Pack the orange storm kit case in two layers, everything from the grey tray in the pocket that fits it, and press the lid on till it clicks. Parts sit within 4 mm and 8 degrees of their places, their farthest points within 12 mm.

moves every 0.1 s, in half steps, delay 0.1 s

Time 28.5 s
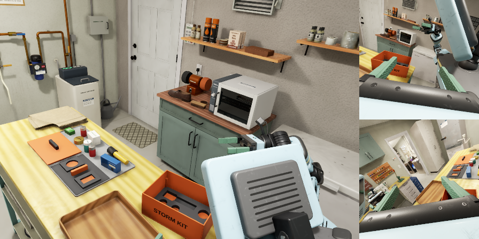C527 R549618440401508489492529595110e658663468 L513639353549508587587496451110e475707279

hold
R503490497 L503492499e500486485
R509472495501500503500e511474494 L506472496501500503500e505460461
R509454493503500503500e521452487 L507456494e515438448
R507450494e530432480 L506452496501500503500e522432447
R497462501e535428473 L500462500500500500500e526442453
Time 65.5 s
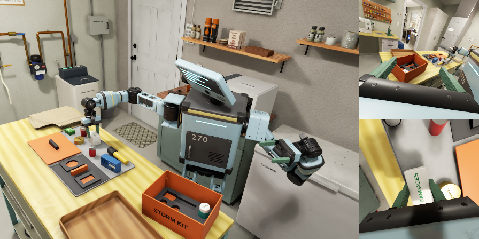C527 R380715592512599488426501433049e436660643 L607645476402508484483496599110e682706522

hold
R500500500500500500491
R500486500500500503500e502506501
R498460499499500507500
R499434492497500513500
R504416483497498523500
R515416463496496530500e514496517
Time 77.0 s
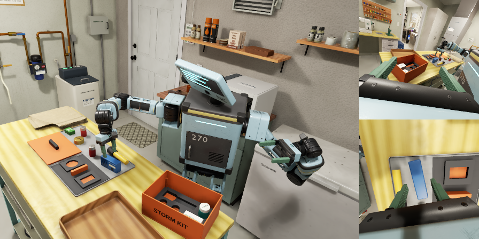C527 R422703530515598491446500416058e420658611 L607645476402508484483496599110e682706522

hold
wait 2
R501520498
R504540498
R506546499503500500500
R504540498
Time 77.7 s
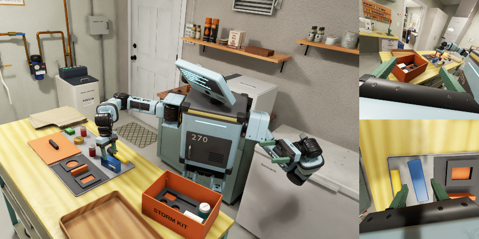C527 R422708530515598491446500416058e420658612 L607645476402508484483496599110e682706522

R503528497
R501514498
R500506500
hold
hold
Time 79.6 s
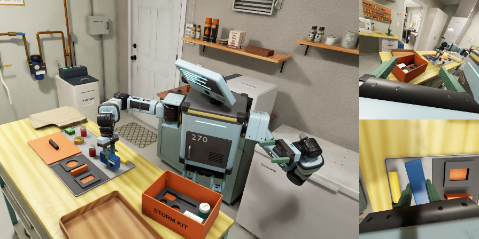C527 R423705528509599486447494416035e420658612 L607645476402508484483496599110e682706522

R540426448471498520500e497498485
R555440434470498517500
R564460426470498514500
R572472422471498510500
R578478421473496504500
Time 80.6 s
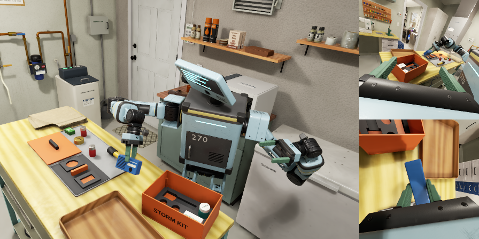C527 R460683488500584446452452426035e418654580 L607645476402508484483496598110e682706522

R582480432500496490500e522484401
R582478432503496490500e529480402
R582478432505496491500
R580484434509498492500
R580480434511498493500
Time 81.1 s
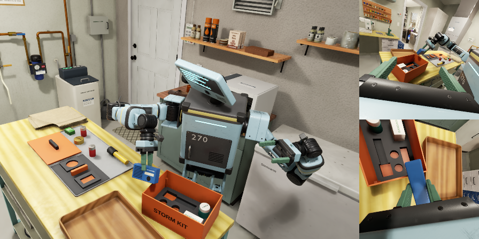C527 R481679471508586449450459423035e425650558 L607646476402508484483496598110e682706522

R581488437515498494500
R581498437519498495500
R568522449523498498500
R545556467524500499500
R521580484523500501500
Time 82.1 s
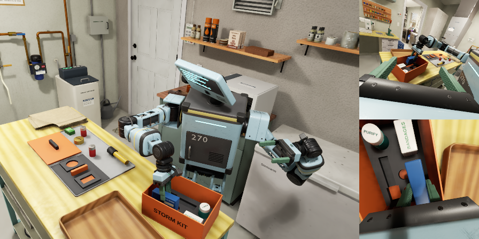C527 R502702454512596476450485415035e448656527 L607645476402508484483496598110e682706522

R500510500e499498502
R499504502
R500498500
hold
hold
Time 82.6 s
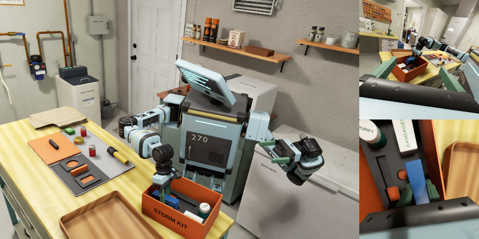C527 R502704454512596476450485415035e447656527 L607645476402508484483496599110e682706522

hold
R500508500
R500520503
R500524503
R500518500
R500514500
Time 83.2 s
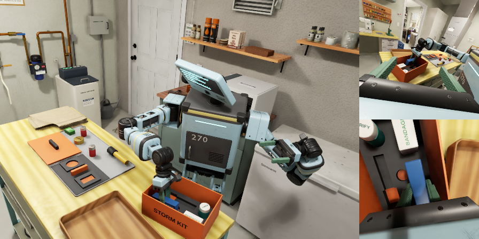C527 R502708454512596476450485415035e447658527 L607645476402508484483496598110e682706522

R500510500498500499500
R499504504
R496502507500500500500
R497504503508500499500
R498506496517500498500
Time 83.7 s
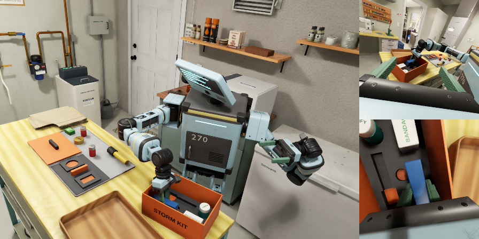C527 R502710455513596476450486415035e446660528 L607645476402508484483496599110e682706522

R499512492523500498500
R499516492521500497500
R499516494513500497500
R500512497
R501506498
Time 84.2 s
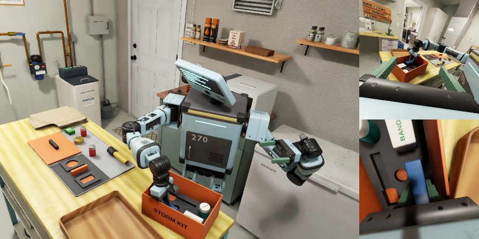C527 R501714453515599492450501414035e453661523 L607646476402508484483496598110e682706522

hold
R500502500500500500500
hold
R500504500500500500510
hold
hold
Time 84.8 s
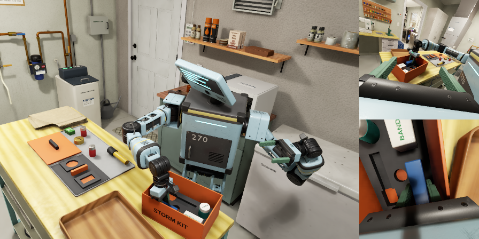C527 R501715453515599492450501414045e453662523 L607646476402508484483496598110e682706522

hold
R500494500
R502474501
R502446501
R503422500493500499500
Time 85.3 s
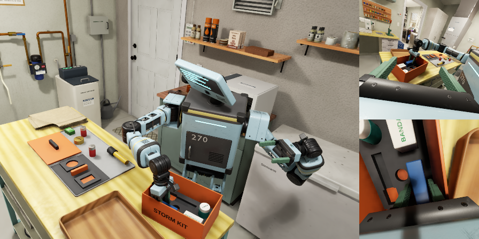C527 R501711453515599492450501414045e453661523 L607645476402508484483496599110e682706522

R502408501484500500500
R485416519479502501500
R465434536476504501500
R447464555475504502500
R436488569473504504500
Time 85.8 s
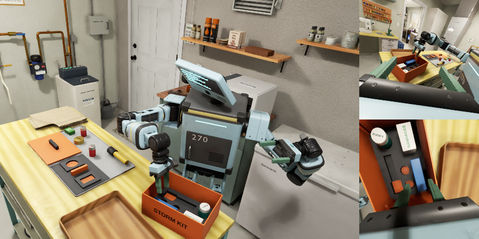C527 R495690460513595472448483416045e440651534 L607645476402508484483496599110e682706522

R432506573476506507500e423506600
R432512573480506509500
R432514573481506510500
R431518575485508511500
R429516576491508514500
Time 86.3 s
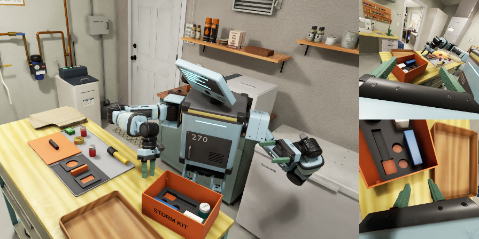C527 R478692478504589454446464424045e425654557 L607645476402508484483496599110e682706522

R430516579496508515500
R430514582503508513500
R429514586510510513500
R430514588517510511500
R432512589522510508500
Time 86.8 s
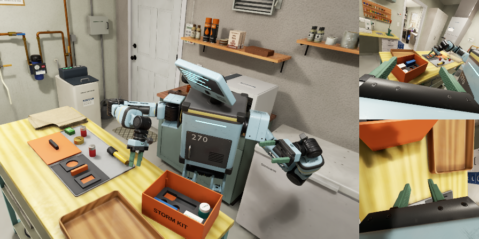C527 R459696501490589455445458428045e418657584 L607645476402508484483496599110e682706522

R435510592529510503500
R437508593533508501500
R437508593537508496500
R438508594535508492500
R439508593534506487500
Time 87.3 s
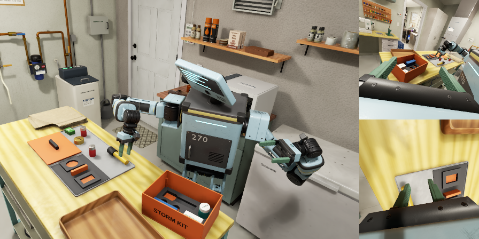C527 R439699529487598486438481424045e420658608 L607645476402508484483496599110e682706522

R443508591534506484500e511508550
R447510583531506484500e512512546
R453514573524504483500
R464518556518502484500
R475520539515502489500
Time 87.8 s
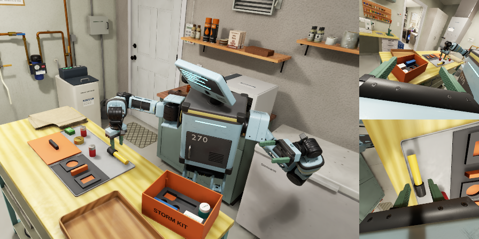C527 R427702549502600510435509425045e423659619 L607645476402508484483496599110e682706522

R488516521508502494500
R496512507505500497500
R499506502
R500502500500500500500
hold
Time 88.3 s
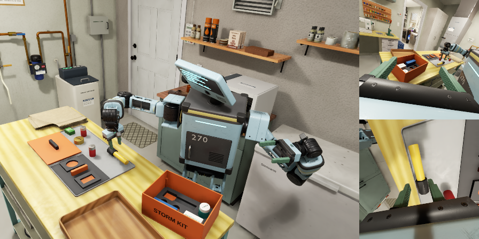C527 R424705554507598516435517426045e423659621 L607645476402508484483496598110e682706522

hold
hold
R502518501500500500507
R502540504
R502554507
R503556505
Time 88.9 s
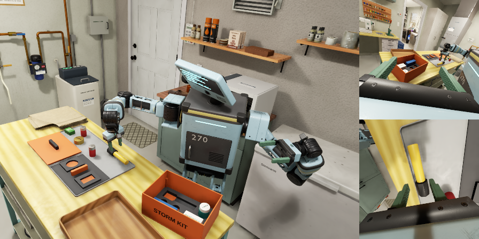C527 R425709554507598516435517426052e424659622 L607645476402508484483496599110e682706522

R503550505
R502540504
R502524501498502499500
R500514500
hold
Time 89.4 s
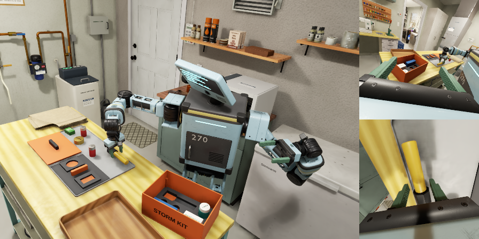C527 R425721555507599516435517426052e424659624 L607645476402508484483496599110e682706522

hold
R500500500
hold
hold
R500500500500500500470
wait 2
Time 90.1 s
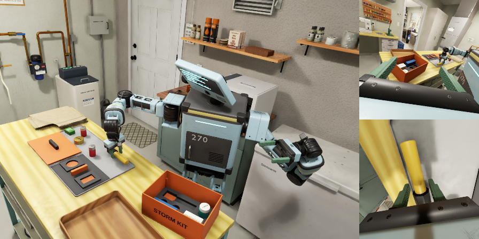C527 R425722556508599515434516426041e424659624 L607645476402508484483496599110e682706522

hold
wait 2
R500486500499500502500
R498460499498500506490e502506507
R500434490493498512500e503506505
R503414477486496520500e500500500
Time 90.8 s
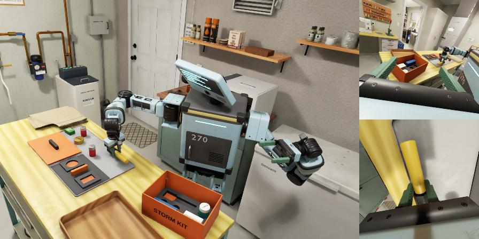C527 R425718555506599514434515426029e425660624 L607645476402508484483496599110e682706522

R517418460485496524500e491500482
R531422435478496526500e482496462
R543452419478496521500
R549466409474494515500
R558480405474492510500
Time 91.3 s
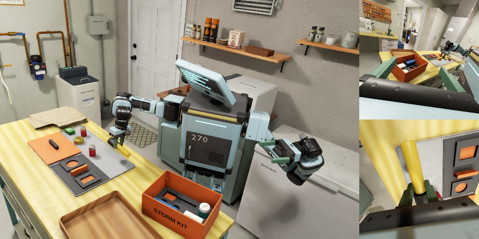C527 R431698541485599497437488424029e422659617 L607645476402508484483496599110e682706522

R560486405474492507500
R564488403476492501500
R568488405480492496500
R572488409482492493500
R576488415486492489500
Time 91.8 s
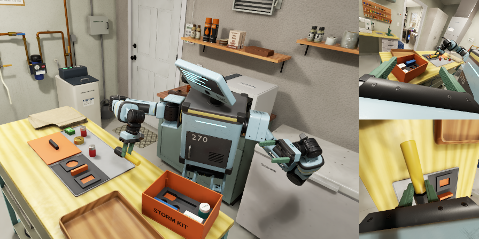C527 R448694515481595474443468425029e418656594 L607645476402508484483496598110e682706522

R582486420490492487500e509486407
R585484425495492488500e516482405
R588482430499492486500e523484403
R592482438504492485500e530486403
R594484445509492486500e539488402
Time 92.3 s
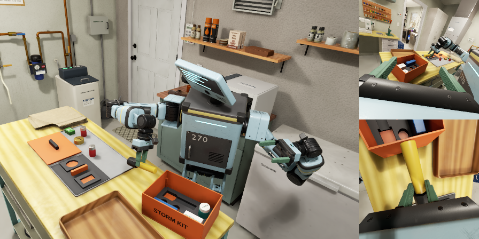C527 R470690493495594466444469423029e421652567 L607645476402508484483496598110e682706522

R599478452511492486500e548482404
R600484460519492487500
R599484465523492491500
R600486466526494493500
R600494466528496494500
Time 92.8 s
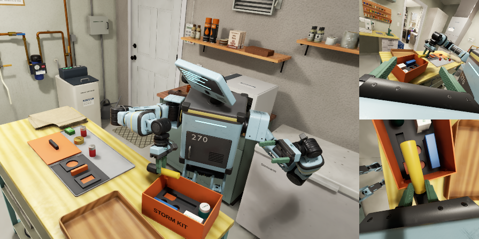C527 R497686481508598481448488416029e436648540 L607645476402508484483496598110e682706522

R585518472530496499500
R561552483532496503500
R533576491527498502500
R511588496519498502500
R498580499509500502500
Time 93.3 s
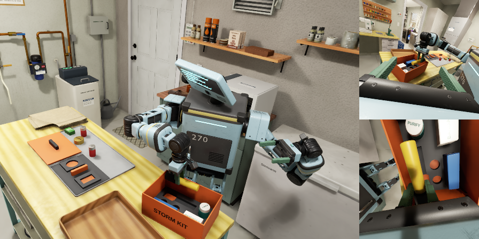C527 R517695474509599509450513414029e456652521 L607646476402508484483496598110e682706522

R496562499504500501500
R498542499
R500526500e497506500
R500512500
hold
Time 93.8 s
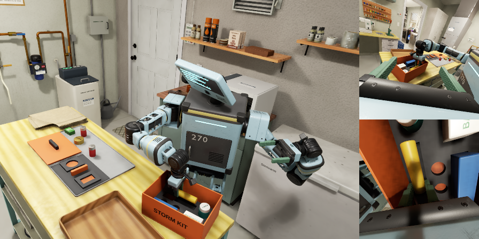C527 R517711474508599514451516415029e457659520 L607645476402508484483496598110e682706522

R500498500
hold
hold
hold
R500508500
R500518503
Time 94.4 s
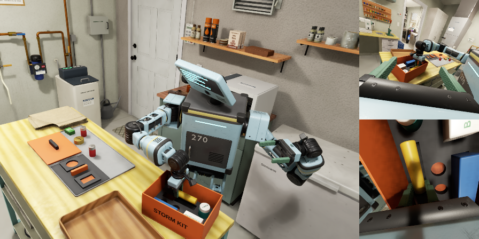C527 R517712474508599514451516415029e457659520 L607645476402508484483496599110e682706522

R500522503
R500518500
R498512499
R498508499
R496506502
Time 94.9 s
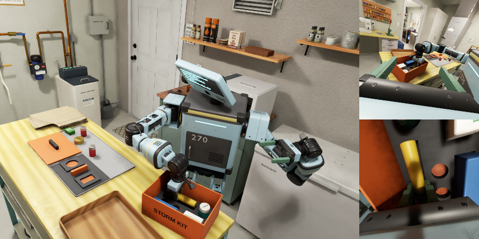C527 R517717474508599514451516415029e457662520 L607645476402508484483496599110e682706522

hold
R497504503
R499506502
R500510500
R501510498
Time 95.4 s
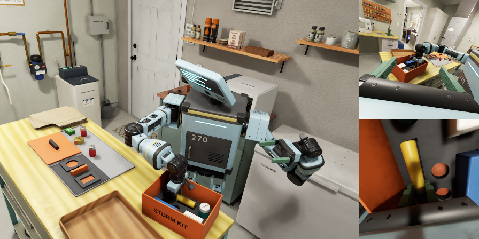C527 R516719475508599514451516415029e456662520 L607645476402508484483496599110e682706522

R501506498
R501502498
hold
hold
R500500500500500500530
hold
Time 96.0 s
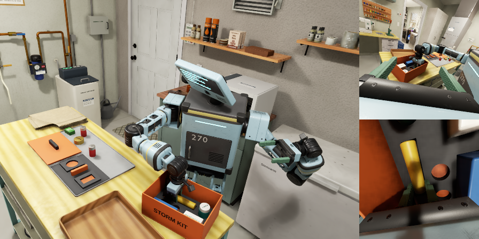C527 R516720475508599514450516415029e456663520 L607645476402508484483496599110e682706522

hold
hold
hold
hold
R497500497
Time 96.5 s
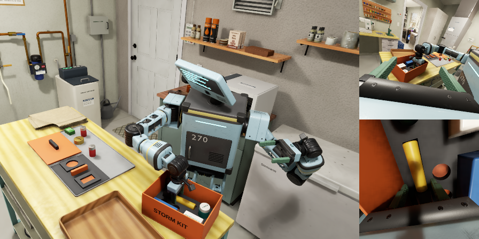C527 R517720475508599514451516415058e457663520 L607646476402508484483496598110e682706522

R498478499
R500446500
R500416503
R501400506496500499500
R496396505484502497500
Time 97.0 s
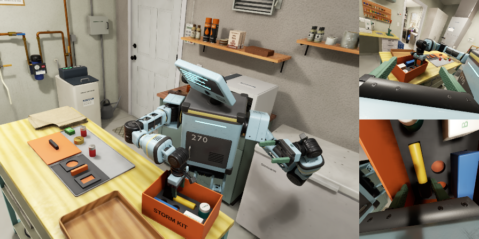C527 R516706475508599514450516415059e456658520 L607645476402508484483496599110e682706522

R485406503473502496500
R457436508465504495500
R425466519464506496500
R406488523466506498500
R400502524466506500500e415510603
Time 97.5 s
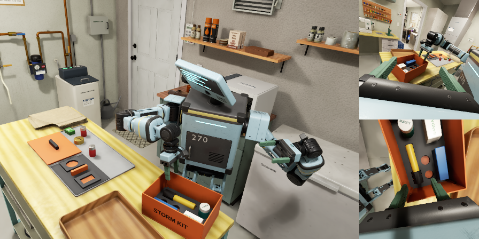C527 R502688478511598482447490416059e438650537 L607645476402508484483496599110e682706522

R398510523466506503500
R398512523468506507500
R396516526471506510500
R396514529475506511500
R398512533481508513500
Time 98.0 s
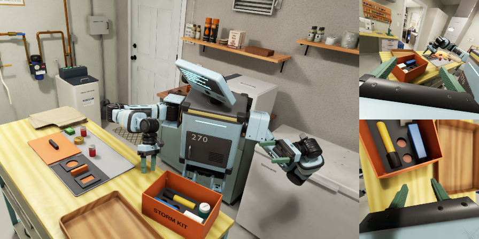C527 R476691485504589456444465425059e423654561 L607646476402508484483496599110e682706522

R397514537486508514500
R400512542489508514500
R401512548494508513500
R403512552498508512500
R405512556502508510500
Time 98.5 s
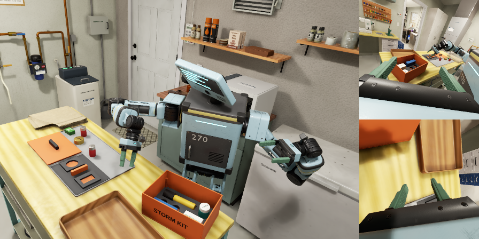C527 R449694496490584446445450433059e418658590 L607645476402508484483496599110e682706522

R408512562508508506500
R413510565510508503500
R416508571513506500500e515500570
R419508573515506497500e516508565
R424508577518506491500e518506554
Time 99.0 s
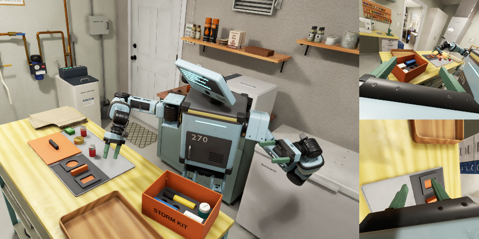C527 R424697514484588455442454433059e421658613 L607646476402508484483496598110e682706522

R427508580519506487500
R430510582518506484500
R430506582518506481500
R433506582518504476500
R435506579516504474500
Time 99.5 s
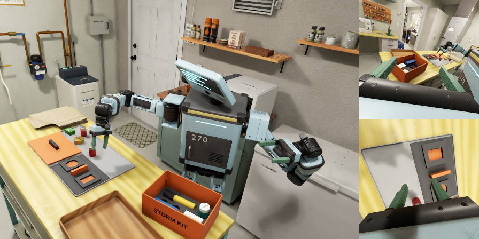C527 R405699537496595470433475430059e426658626 L607645476402508484483496599110e682706522

R439508574513506475500e502504504
R445510566509504476500
R457512550507502479500
R470514537504502485500
R482512522502502491500
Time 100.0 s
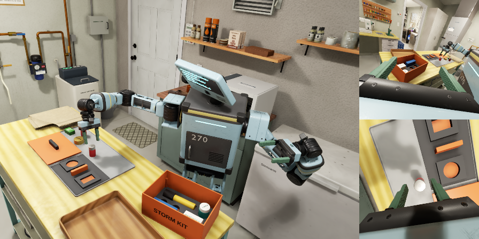C527 R390702554517596479428498431059e426658628 L607645476402508484483496599110e682706522

R491508511501502496500
R497506503
R500504500501500498500
hold
hold
